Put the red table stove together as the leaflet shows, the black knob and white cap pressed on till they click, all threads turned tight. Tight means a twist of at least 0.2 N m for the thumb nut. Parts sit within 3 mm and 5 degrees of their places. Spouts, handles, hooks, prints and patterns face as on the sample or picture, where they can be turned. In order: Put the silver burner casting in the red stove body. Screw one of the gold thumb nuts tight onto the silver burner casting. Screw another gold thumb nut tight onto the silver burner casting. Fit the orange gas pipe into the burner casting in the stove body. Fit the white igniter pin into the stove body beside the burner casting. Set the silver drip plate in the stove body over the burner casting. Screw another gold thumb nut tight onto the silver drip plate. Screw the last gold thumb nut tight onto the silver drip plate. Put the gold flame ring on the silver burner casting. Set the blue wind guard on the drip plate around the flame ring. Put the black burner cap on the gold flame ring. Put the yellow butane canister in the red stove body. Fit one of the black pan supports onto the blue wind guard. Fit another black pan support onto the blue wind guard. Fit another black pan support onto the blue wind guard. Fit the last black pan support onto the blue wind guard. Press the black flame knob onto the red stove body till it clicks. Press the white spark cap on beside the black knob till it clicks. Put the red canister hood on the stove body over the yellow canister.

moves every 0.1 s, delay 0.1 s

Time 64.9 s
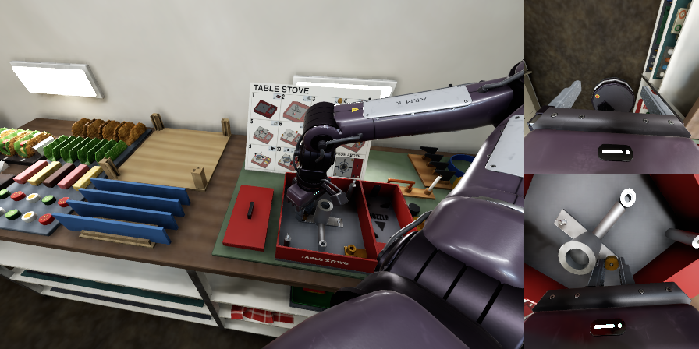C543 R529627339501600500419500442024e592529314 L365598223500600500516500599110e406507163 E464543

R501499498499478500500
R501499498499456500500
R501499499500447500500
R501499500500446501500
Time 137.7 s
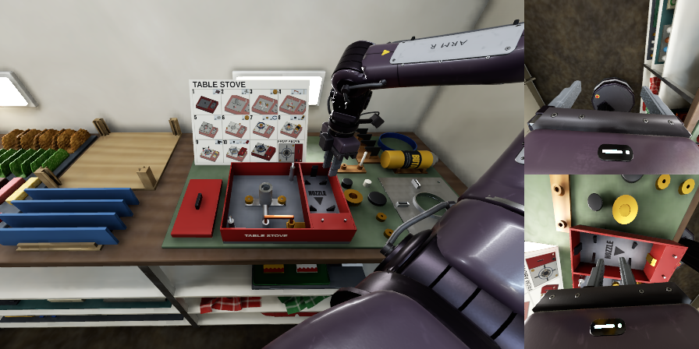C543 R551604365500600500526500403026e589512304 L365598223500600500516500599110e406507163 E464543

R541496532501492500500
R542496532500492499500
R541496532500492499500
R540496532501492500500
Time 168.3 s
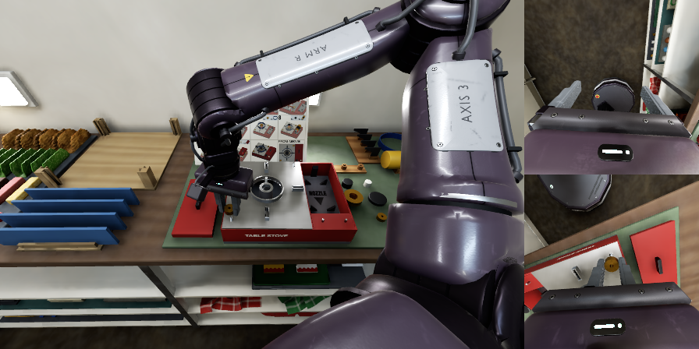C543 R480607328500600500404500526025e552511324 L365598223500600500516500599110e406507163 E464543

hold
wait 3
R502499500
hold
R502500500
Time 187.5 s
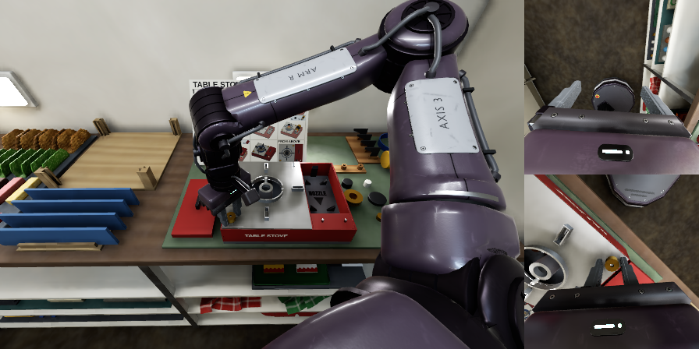C543 R480613328500600500432500427032e551519330 L365599223500600500516500599110e406507163 E464543

R501499499500453501500
R501500499500446500500
R501500500500446500500
R501499500500446500500e497494496
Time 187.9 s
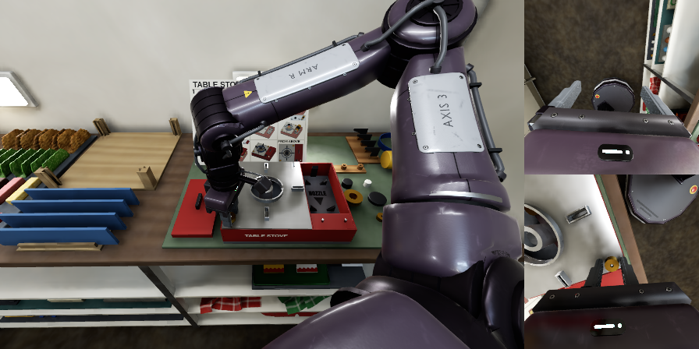C543 R480613328500600500481500402032e550516328 L365598223500600500516500599110e406507163 E464543

R501499500501446500500e498497498
R502500500501445500500e499502502
R502500500500445500500
R501500500500446500500e498498499
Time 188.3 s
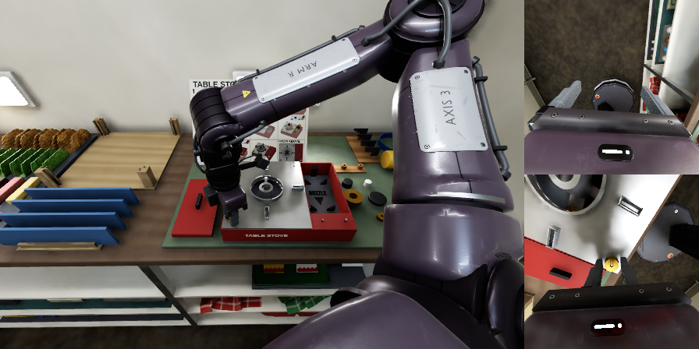C543 R480613328500600500560500420032e550515327 L365598223500600500516500599110e406507163 E464543

R501499499500446500500e500503502
R501499499500445500500
R501500500500445500500e499501501
R501500500500446501500e500504502
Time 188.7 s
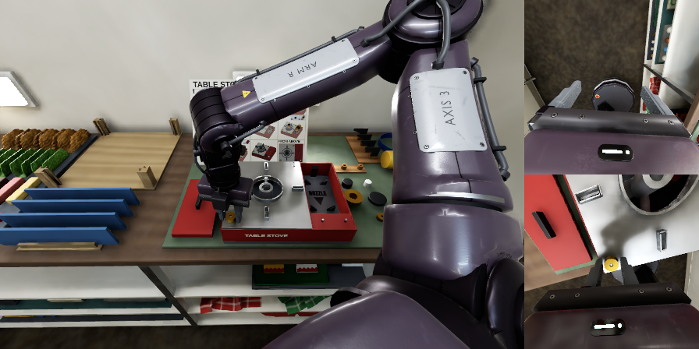C543 R480613328500600500600500490032e550514327 L365598223500600500516500599110e406507163 E464543

R501499500500446501500
R502499500501445500500e499499500
R502499499501445500500e499504503
R501500499500446500500
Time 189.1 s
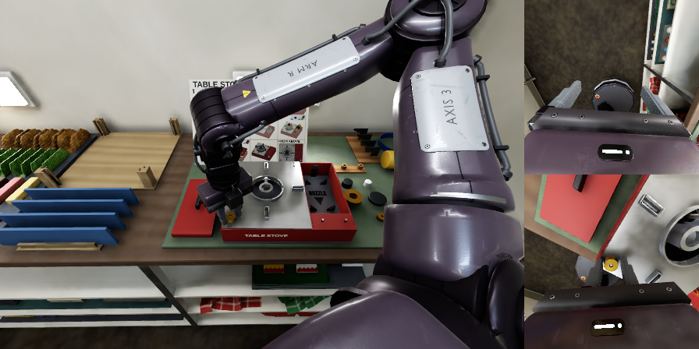C543 R480613328500600500574500567032e550514327 L365598223500600500516500599110e406507163 E464543

R501500500500446500500e498500500
R501499500500445500500e500503502
R501499500500445500500
R502500500500446500500e499500500
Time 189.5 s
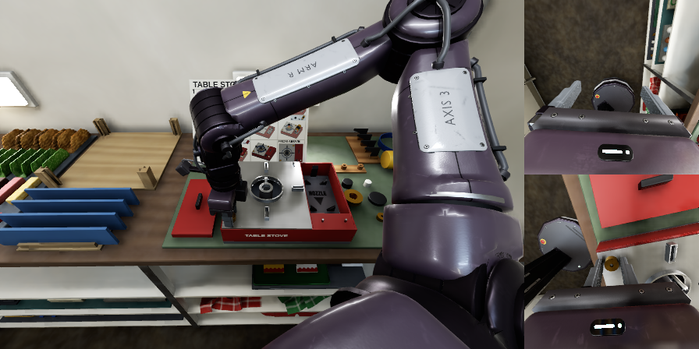C543 R480613328500600500500500600032e550515327 L365598223500600500516500599110e406507163 E464543

R502500499500446500500e500503502
R501500500500446500500
R501499500500445500500e499502502
R501499499500445500500e500505503
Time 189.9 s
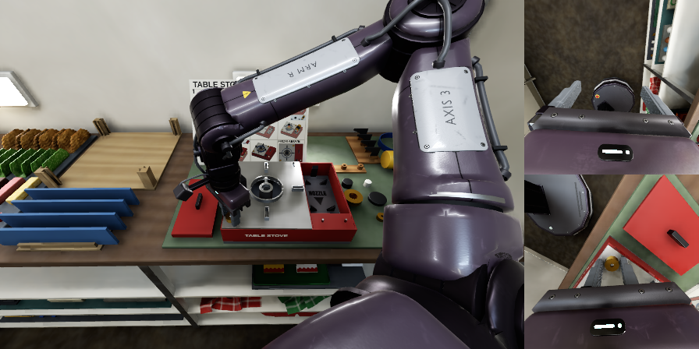C543 R480613328500600500427500568032e549514327 L365598223500600500516500599110e406507163 E464543

R501500500500449500489
R501500500500468500500
R502499499500492500500
R502499499500520500500
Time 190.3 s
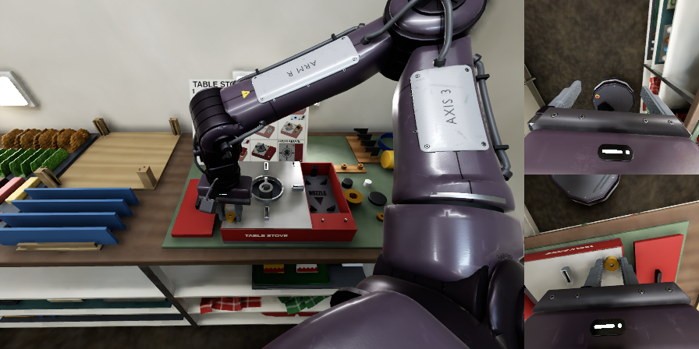C543 R480613328500600500400500505032e549513326 L365598223500600500516500599110e406507163 E464543

R501500500500543501500e501509506
R502500500500553500500
R502500500500556500500e501510506
R502500500500555500495
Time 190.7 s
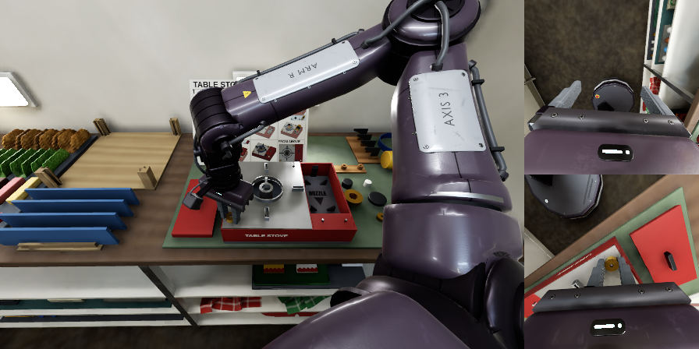C543 R480613328500600500416500555025e550516328 L365598223500600500516500599110e406507163 E464543

R502500500500555500500
R502500500500555500500e501508505
R502500500500555500500e500503502
R502500500500555501500
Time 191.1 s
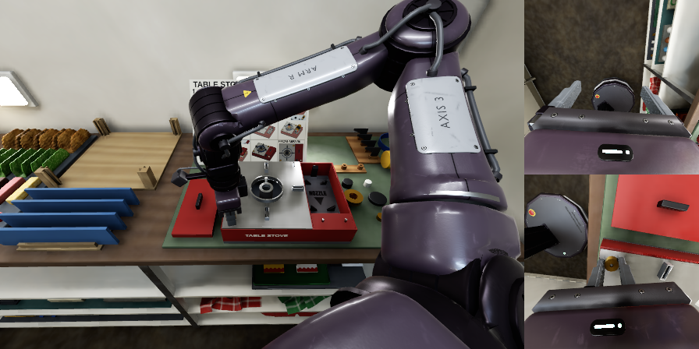C543 R480613328500600500485500599025e551519330 L365598223500600500516500599110e406507163 E464543

R502500500500555500500
R502500500500555500500e499500501
R502500500500555500500
R502500500500555500500
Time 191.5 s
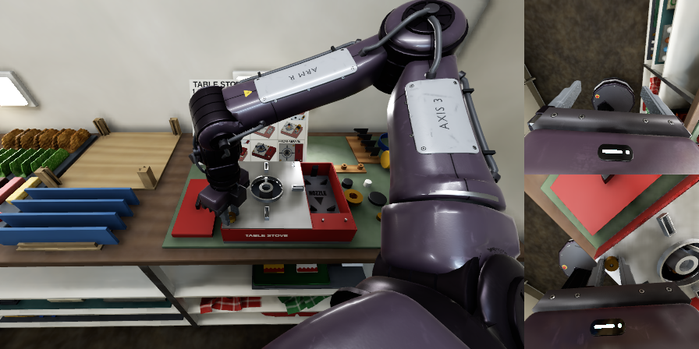C543 R480613328500600500564500577025e551520330 L365598223500600500516500599110e406507163 E464543

R502500499499555500500
R502500499499555500500e498496498
R502500499500554500500
R502500499500554500500
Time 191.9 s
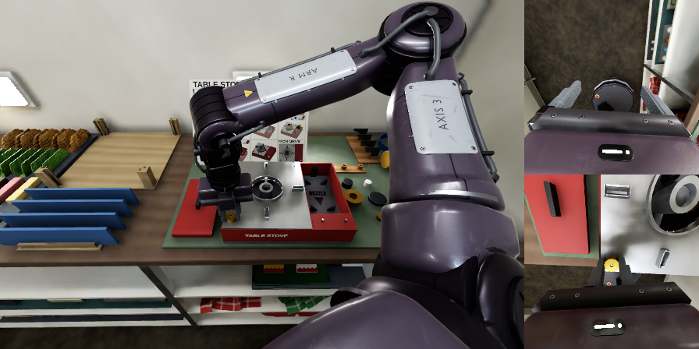C543 R480613328500600500600500504025e551520330 L365598223500600500516500599110e406507163 E464543

R502500500500555500500e499499500
R502499500500555500500
R501499500500555500500
R501499500500556500500e498500500
